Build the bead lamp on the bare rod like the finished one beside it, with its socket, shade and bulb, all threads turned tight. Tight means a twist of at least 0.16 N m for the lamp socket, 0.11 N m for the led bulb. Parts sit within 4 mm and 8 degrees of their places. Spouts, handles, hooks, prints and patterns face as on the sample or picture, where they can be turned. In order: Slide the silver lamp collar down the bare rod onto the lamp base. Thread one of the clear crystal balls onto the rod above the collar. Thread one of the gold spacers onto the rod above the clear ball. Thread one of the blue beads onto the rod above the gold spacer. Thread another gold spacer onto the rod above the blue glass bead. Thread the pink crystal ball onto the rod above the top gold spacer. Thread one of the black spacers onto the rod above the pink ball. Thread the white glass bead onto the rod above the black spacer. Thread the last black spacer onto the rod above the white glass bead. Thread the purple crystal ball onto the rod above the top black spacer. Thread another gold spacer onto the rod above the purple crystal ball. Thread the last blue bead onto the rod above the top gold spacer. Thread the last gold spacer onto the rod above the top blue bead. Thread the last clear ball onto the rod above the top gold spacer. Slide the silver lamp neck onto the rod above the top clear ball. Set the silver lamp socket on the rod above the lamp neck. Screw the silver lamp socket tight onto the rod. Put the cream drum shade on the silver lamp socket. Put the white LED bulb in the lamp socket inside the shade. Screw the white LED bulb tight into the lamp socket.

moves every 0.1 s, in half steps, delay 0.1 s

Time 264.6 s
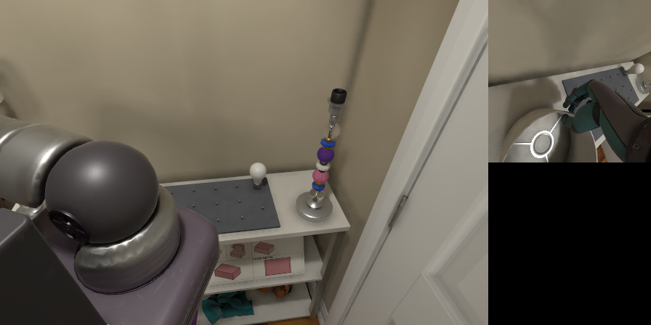C539 R388669416487598486566519573010t515534624i524559625m506558625r490540566l478539560e380551337

Rt500504500i500495500m500495500
Rt500502500i500494500m500498500
Rt500505498i500498499m500498498r500500499l501500499
Rt501511496i499497498m500496497r500500497l501500497
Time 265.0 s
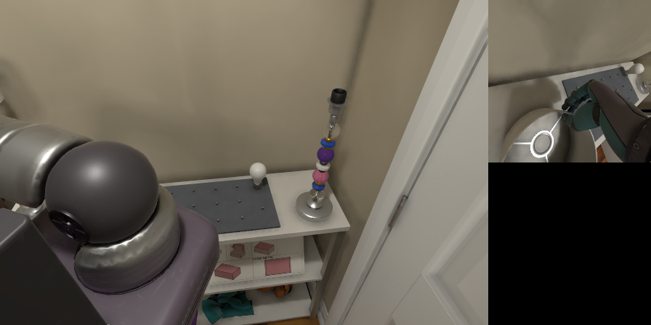C539 R388669416487598486566519573003t515535625i524553626m506554626r490540566l478539560e380551337

Rt501515495i499497497m499493496
R501486499t501513496r500500497l501500497
R501462499i499495498r500500497l501500497e498478487
R504428499i498494498r500500497
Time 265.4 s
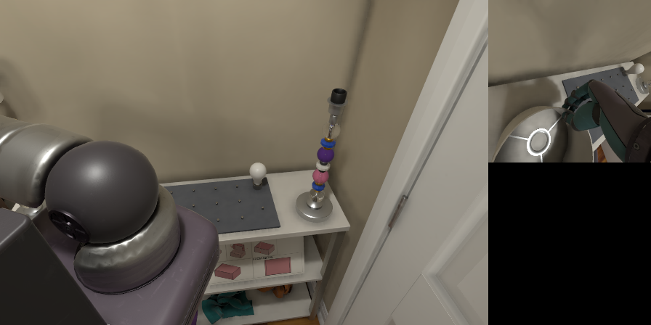C539 R388669416487598486566519573000t516539624i524553624m506553625r490540563l479539557e380551337

R508394500500498500500r500500497l500500498
R527376501500494500500r500500497l500500498
R552372504499490501500
R579378508499486501500r500501498l500501498
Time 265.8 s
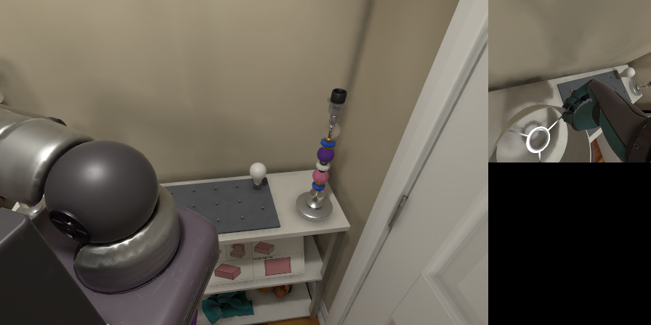C539 R389655416487598486565519573000t516538624i523553625m506553625r490540560l479539554e380541334

R598390512499482501500
R610398513500478500500
R615404512500476500500r499501499l500501499
R617404512500476500500
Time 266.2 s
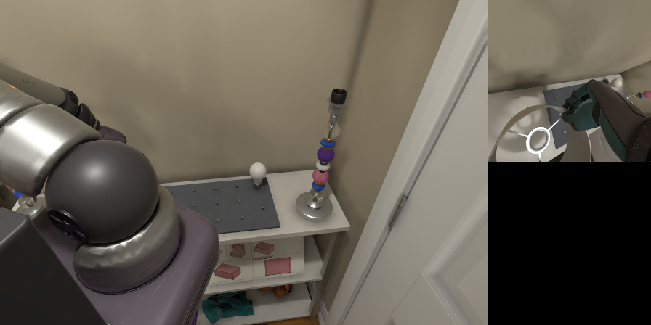C539 R402637418488598485558519579000t516538624i523553625m506553625r490541558l479540552e389521337

R616404513500478500500
R616404513500478500500t500512496r500501499l500501499
R616404513500478500500
R617404512500478500500
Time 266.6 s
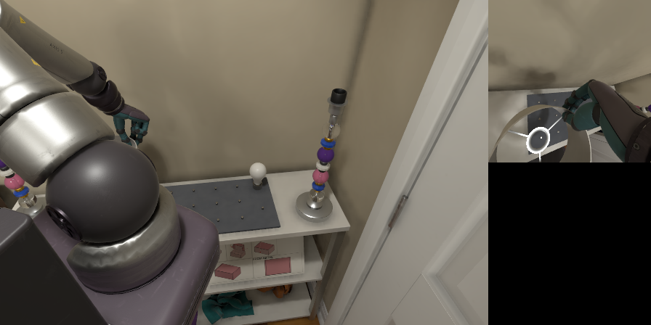C539 R421622420490598483548519586000t515538624i523553625m506553625r490541557l478541551e405504342

R617404512500478500500
R616404510500476500500e612430492
R617404512500476500500e609438486
R616404510500476500500e606446481
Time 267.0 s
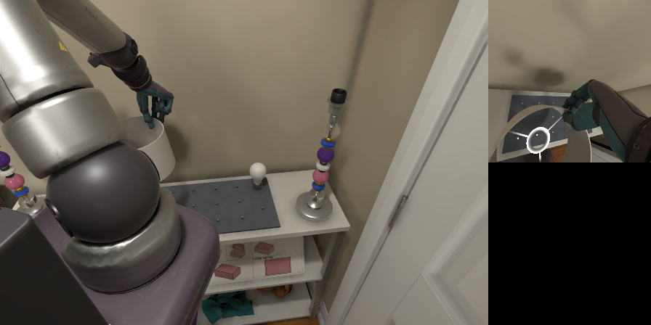C539 R439607423492598482537519591000t515538624i523553625m506553625r490542556l478542551e424490342

R617404512500478500500e603454478
R617404512500478500500
R617404512500478500500
R616402513500476500500
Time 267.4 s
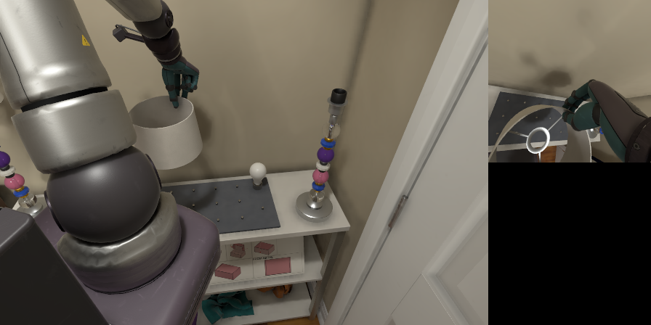C539 R460590425495598481524519595000t515538624i523553625m506553625r490542556l478542551e444481338

R615402512500476500500
R616402510500476500500
R617404509500478500500
R617404509500478500500
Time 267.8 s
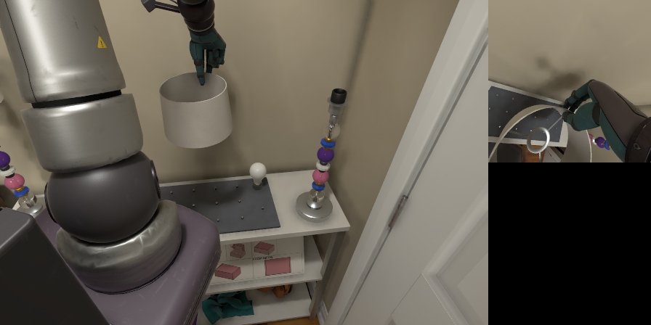C539 R478575427497598481511519597000t515538624i523553625m506553625r490542556l478542551e454478336

R617404512500478500500
R617404512500478500500
R617406512500478500500
R622414510500478500500t499512496r500501499
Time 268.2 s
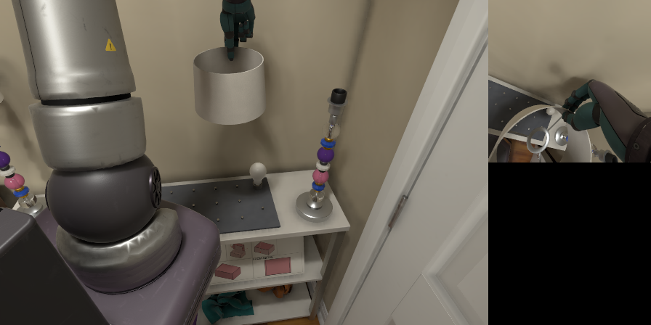C539 R495562429499598481501519598000t515538624i523553625m506553625r490542556l478542551e459479338

R626426512500480500500
R636448513500484500500e561534566
R643472514500490500500e570544572
R647494513500494500500e580554573
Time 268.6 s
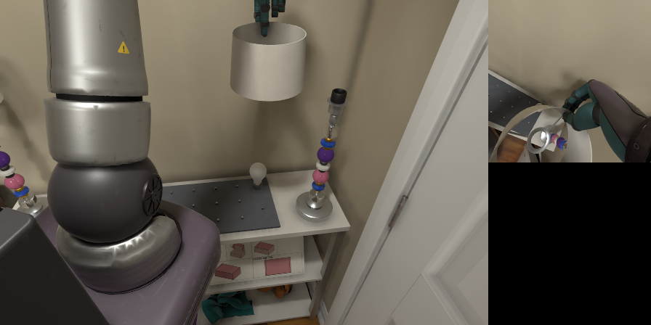C539 R517549432502598481489519597000t515538624i523553625m506553625r490543555l478542550e470484348

R647510513e590562568
R644520513
R639524513
R616528510
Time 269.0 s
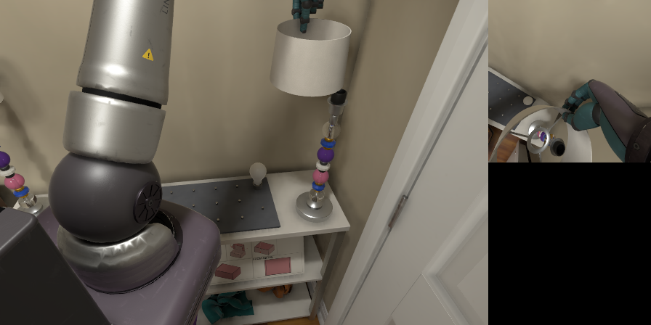C539 R538550435502598481487519597000t515538624i523552625m506553625r490543555l478542550e481491356

R583530506
R548526502
R523516500
hold
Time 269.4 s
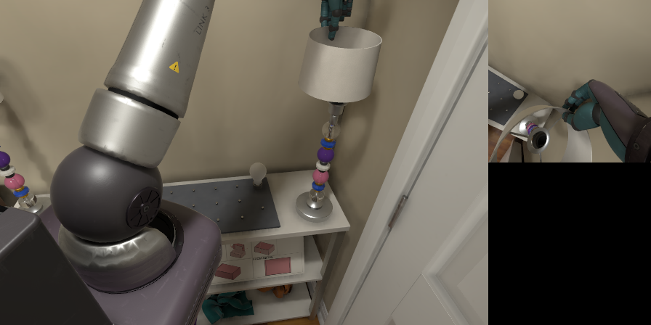C539 R554555436502598481487519597000t515538624i523552625m506553625r490543555l478542550e493500362

hold
hold
hold
hold
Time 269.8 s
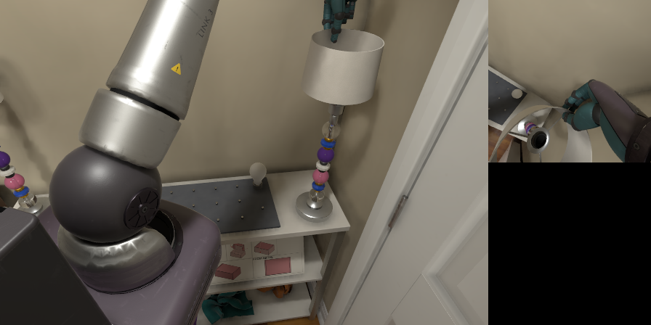C539 R555556437502598481487519597000t515538624i523552625m506553625r490543555l478542550e494501362

R497498497
R496498496
hold
R496498496
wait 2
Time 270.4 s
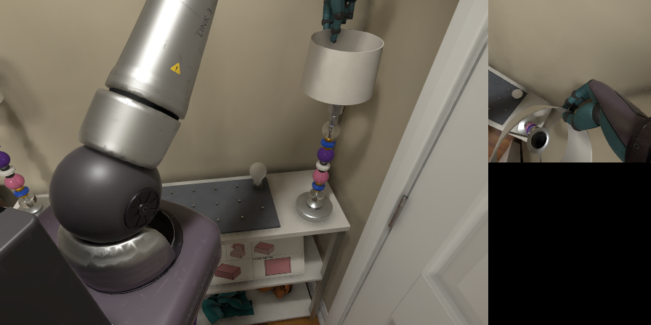C539 R555556436502598481487519597000t515538624i523552625m506553625r490543555l478542550e494501362

hold
R508506500499500499500
R518512501497500500500i500495498
R518520501
R514524500497500500500
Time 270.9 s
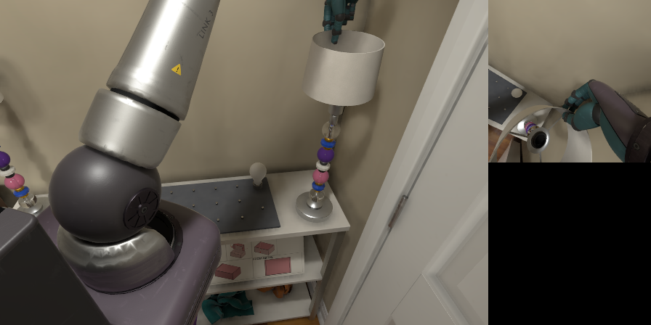C539 R557557437502598480487520597000t515538624i524552625m506553625r490543555l478542550e496503363

R504528499
R500530497
R497532497
R497530497
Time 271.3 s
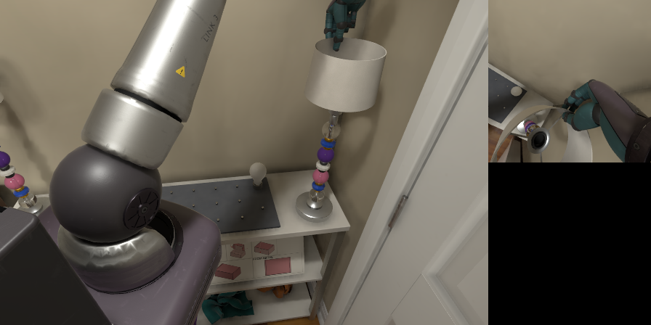C539 R557561437502598479487521597000t515538624i524552625m506553625r490543555l478542550e496503364

R499522499
hold
hold
hold
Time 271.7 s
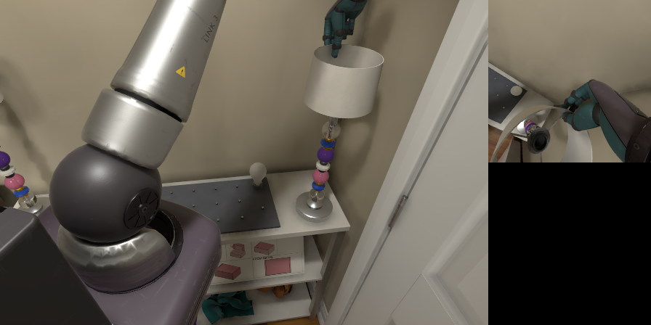C539 R557565437502598479487521597000t515538624i524552625m506553625r490543555l478542550e496504364

hold
R497498497500498500500t500506498i499498499m500497499
R497494497t500499500i500500501m500499500
R496476501t500498500i500502500m500502500
R494452506t500496500i500504500m500504500
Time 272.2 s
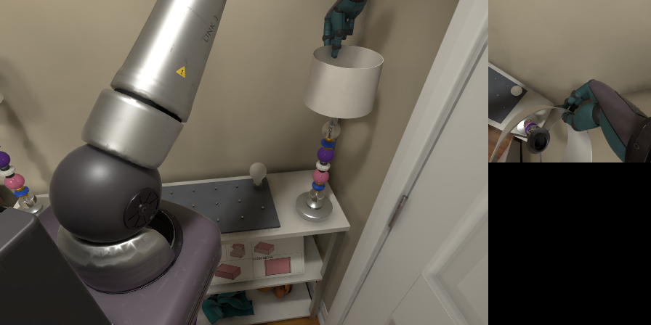C539 R557565437502598479486521597002t515536624i524553625m506553625r490543555l478542550e496504364

R475434506503500500500t500491500i500512500m500512500r500499502l500499501
R449432500503502500500t500478500i500521500m500519500r500498506l500499503
R415458487506504500500t500468499i500526501m500529500r500499504l501498506e425438474
R388490471506504500500t500475499i500527500m500524500r500499503
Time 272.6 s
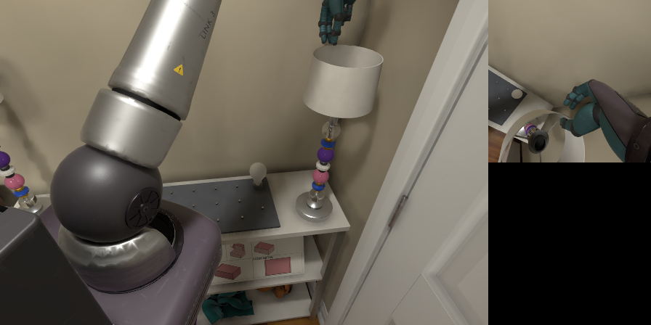C539 R553556438502598481487520597034t515520625i524570625m506570625r490541559l478541553e494502363

R370518462506506500500t500487500m500517500r500499505l500500502
R362532457506506500500l500500502
R364546459506506500500r500500504
R368560463507506501500
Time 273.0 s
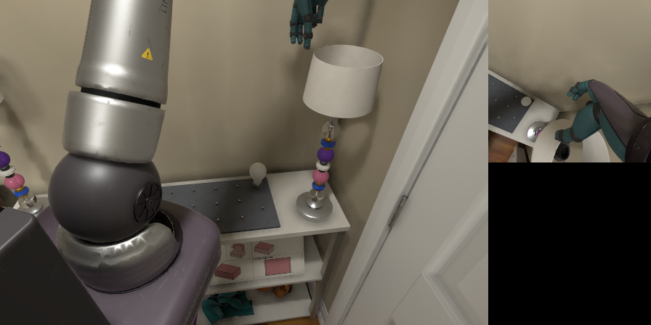C539 R530559432502599484490516598075t515501625i524592625m506591625r490540565l478540557e475486352

R382580471507506501500l500500502
R398598481508508500500
R421616495508508500500
R442630505508508500500
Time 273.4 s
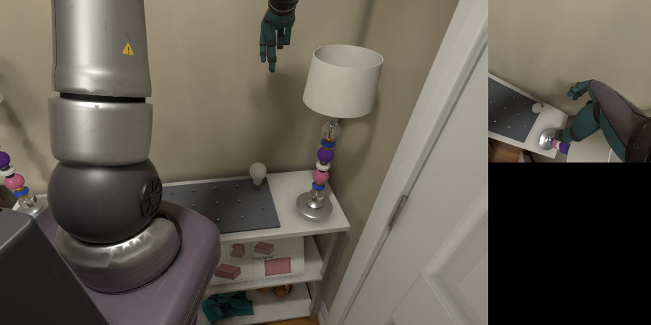C539 R514571429501599488493512599075t515501625i524592625m506592625r490540566l478540559e469482345

R465638516507506501500e515526548
R483642520507506501500e530538563
R493642524508506500500e544548569
R497644525508506500500
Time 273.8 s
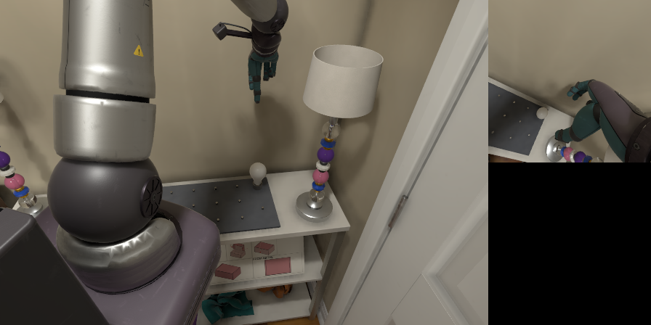C539 R508593433500600492497508600075t515501625i524592625m506592625r490540566l478540559e470485351

R499644527508508500500
R499642527508508500500
R499640527
R500638525508506500500e626590537
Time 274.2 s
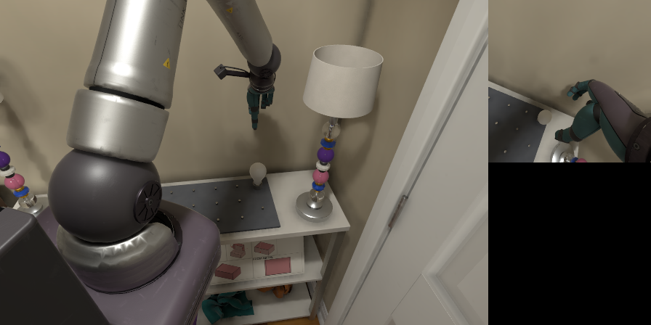C539 R508616437500600496501504600075t515501625i524592625m506592625r490540566l478540559e480494361

R504634521
R510630515504504501500
R516626513503504500500
R521624510
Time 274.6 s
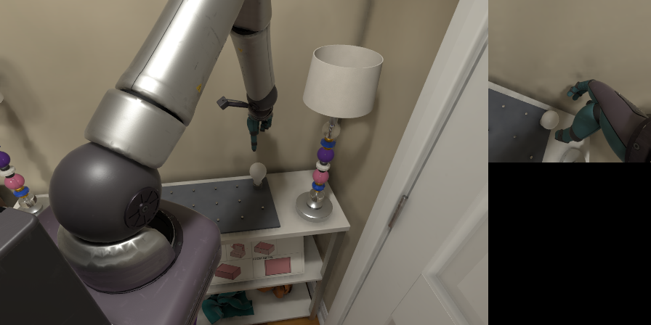C539 R508638441499600498503502600075t515501625i524592625m506592625r490540566l478540559e497509368

R523610508
R521586504
R516556501
hold
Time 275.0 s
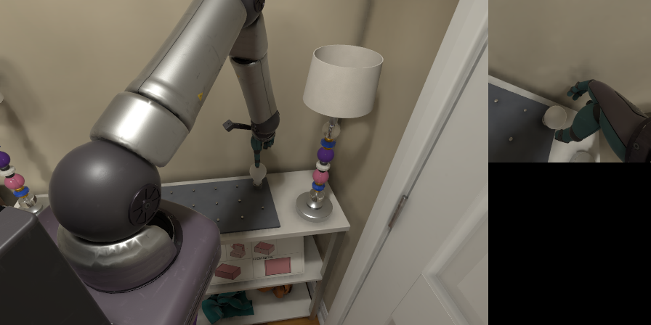C539 R512655443500600499504501600075t515501625i524592625m506592625r490540566l478540559e496523379

R504510499
hold
hold
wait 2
R500516497i500499500
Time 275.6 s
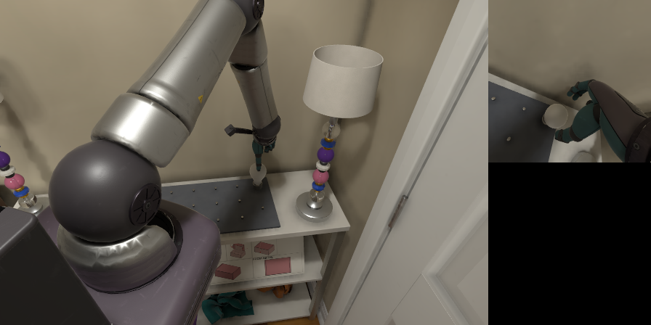C539 R512657443500600500504500600075t515501625i524592625m506592625r490540566l478540559e495527381

R500536497t500504500i500497500m500498499l501500500
R500556497t500502500i500498500m500498500
R500566500t500504500i500497500m500497500e499562524
R500560500503500500500t500500499i499500500m501500500e500556520
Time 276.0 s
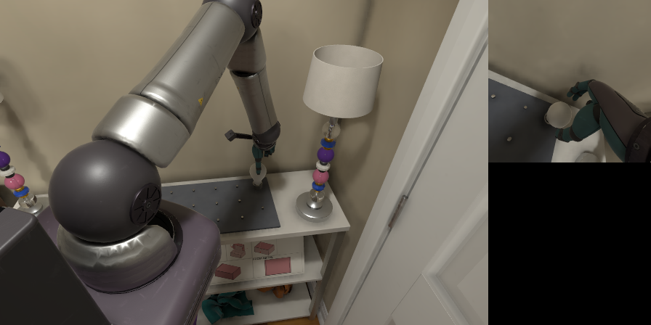C539 R512663443500600499504501600071t515504625i524590625m506590625r490540566l479540559e495531382

R501546499i500501500m500501500e503546514
R500526497t500499500i500501500m500501500e500528508
R500512497e499514504
R499504499500500500500e499506501
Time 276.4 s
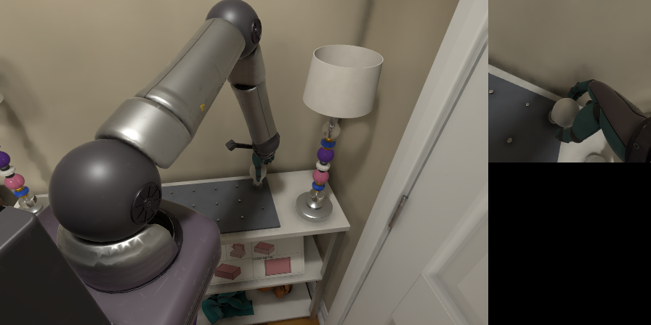C539 R513671443500600500504500600071t515504624i524590625m506590625r490540566l479540559e495538385

hold
hold
hold
Rt500505500i500494500m500495500
R500498497
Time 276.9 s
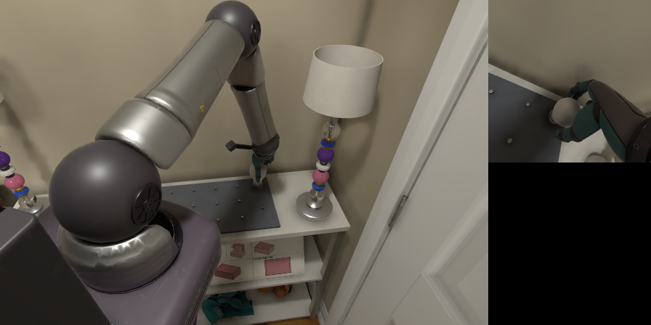C539 R512671443500600500504500600071t515504624i524590625m506590625r490540566l479540559e495539385

Ri500494500m500495500
Rt500504500i500495500m500495500
Rt500504500i500495500m500495500
Rt500504500i500495500m500495500
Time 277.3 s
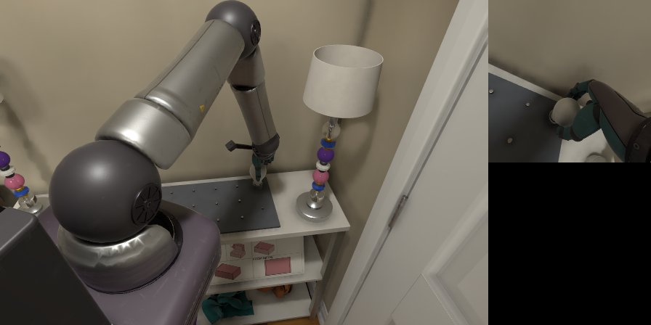C539 R512671443500600500504500600057t515510624i524582625m506583625r490540566l479540559e495539385

Rt500499500i500499500m500495500
Ri500501500m500495500
Rt500503500i500499500m500499500
Rt500511499i500496499m500498499r500500498l500500499
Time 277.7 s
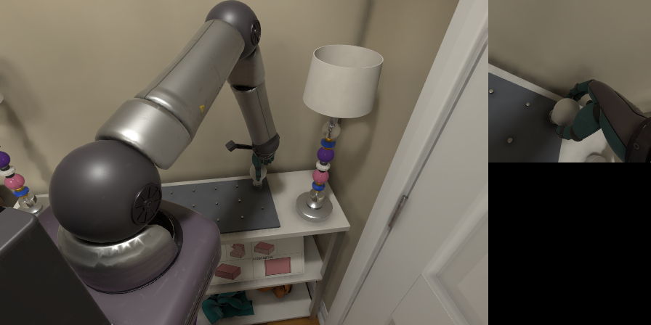C539 R513671443500600500504500600055t515509624i524580625m506578625r490540566l479540559e495539385

Rt501516499i499493500m500496499r500500497l500500497
Rt501515499i499493500m500494499
R500486497t501515498i499491499m500492498r500500497l501500498
R500462497m500491498r500500497l501501498
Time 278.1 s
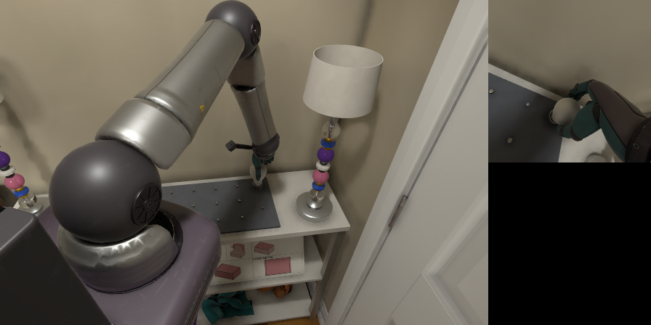C539 R513671443500600500504500600052t515513624i524580626m506579625r490540563l479540557e495539385

R500426497l500501498
R501392496500498500500r500500497l500500498
R504368493t500516498l500500498e525392440
R508356486500494500500m500493499r500501497l500501498e535384422
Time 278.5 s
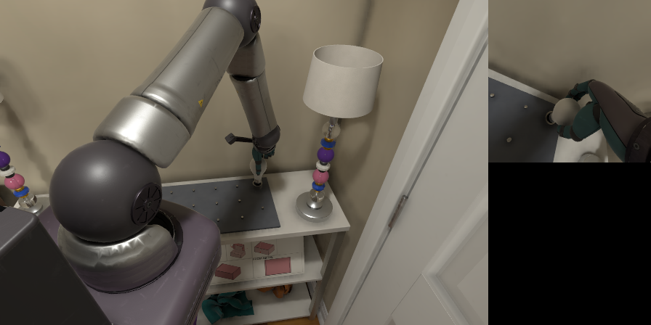C539 R512659443500600500503500600051t515512624i524578625m506578625r490540560l479540554e495526380

R511350480500492500500
R515350476500488500500
R517350472500488500500r499501499l500501498
R517352469499486501500
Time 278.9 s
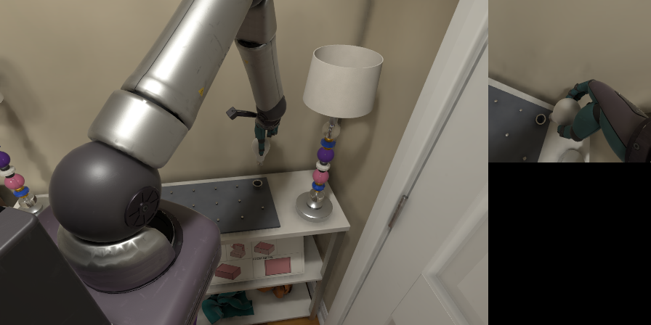C539 R514636440500600501499499600051t515512624i524578625m506578625r490541557l479541552e498508367

R518352467499486501500
R515352467499486501500t501516498r500501499e426420450
R518350467497488500500
R517350469497488500500
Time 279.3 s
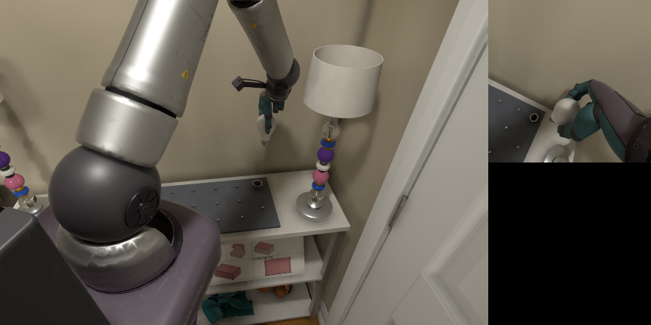C539 R517612436500600501492499600051t515512624i524578625m506578625r490542556l478542551e487494358

R518350470500486500500
R518352470500486500500
R520352469500486500500
R520350469500486500500
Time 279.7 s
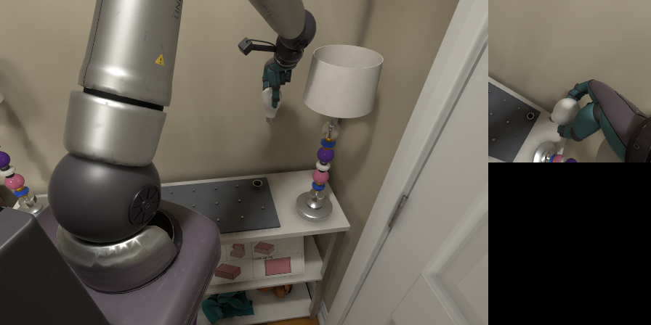C539 R520589431500600501484499599051t515512624i524578625m506578625r490542556l478542550e480486348

R518350470499486501500
R518350470499488501500
R518350470499488501500
R520350469500488500500e484484468
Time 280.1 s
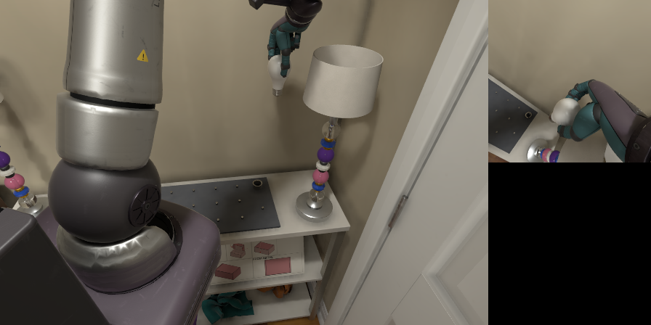C539 R523568428500600501478499598051t515512624i524578625m506578625r490542556l478542550e478482341

R531356469500486500500
R548364468500484500500
R576386468500484500500
R607414471500484500500
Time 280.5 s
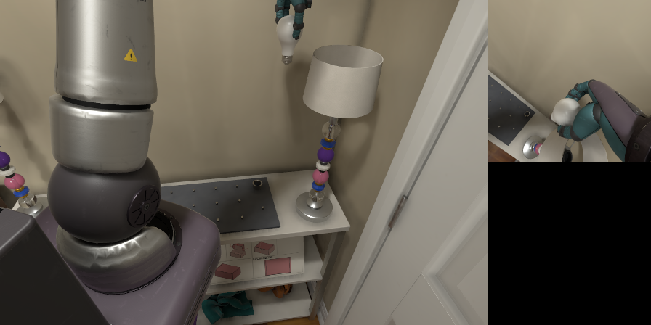C539 R527545423500600501471499596051t515512624i524578625m506578625r490542556l478542550e476480337

R630450473500484500500
R643478475500484500500t502516498r500501500
R633518479499484501500
R607562482500484500500
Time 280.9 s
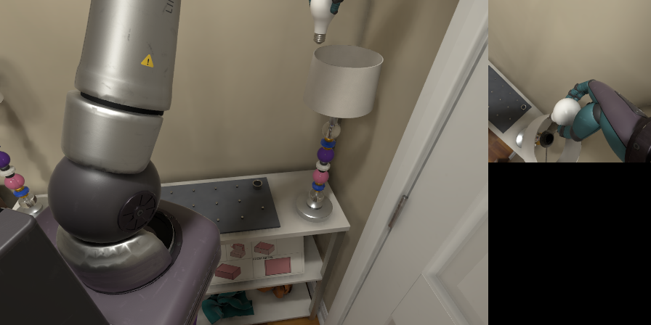C539 R545534419500600501462500593051t515512624i524578625m506578625r490543556l478542550e488485343

R572598489500484500500
R538622493500486500500
R514616497500488500500e521526521
R500596497
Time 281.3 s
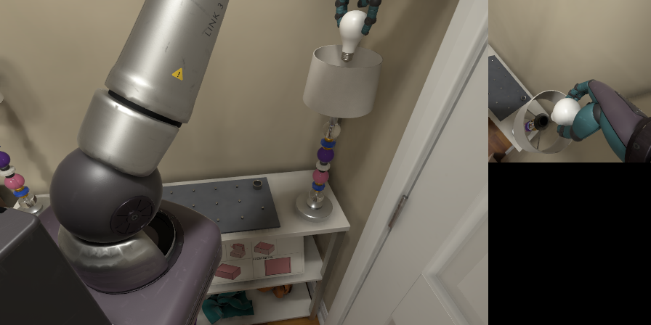C539 R560546417500600500455500589051t516512624i524578625m506578625r490543556l478542550e502494347

R497564497
R497534497
hold
hold
